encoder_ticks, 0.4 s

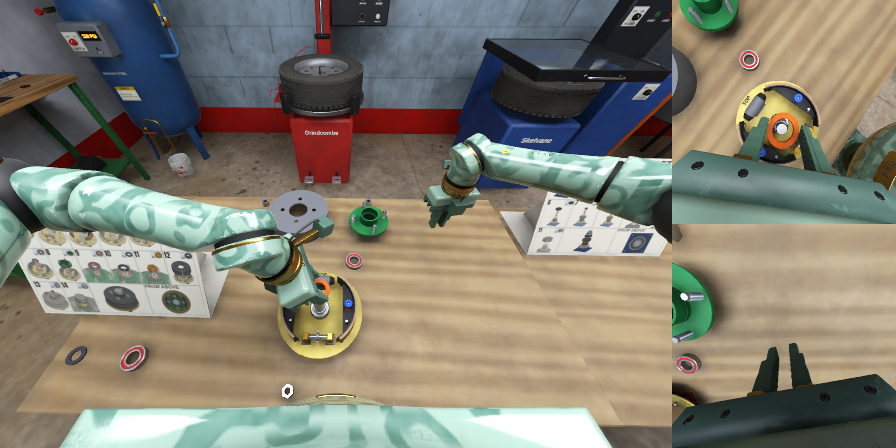R joints 89 43 -102 81 -118 87 4, 535 -283 107, 0 0 -100, 16 -99 0, 16. L joints 90 34 -101 136 -138 78 15, 319 37 168, 13 -34 -93, -93 -36 0, 42. Torso joints 370. Base. Head 0 50. Camera 132 0 582, 64 0 -77, 0 -100 0
3063,2535,893,2968,707,3042,2097,16,3076,2436,901,3594,479,2935,2224,42,370,0,0,2048,2047,2617

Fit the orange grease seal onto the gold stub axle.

3063,2535,893,2968,707,3042,2097,16,3059,2440,889,3593,450,2924,2230,42,370,0,0,2048,2047,2617
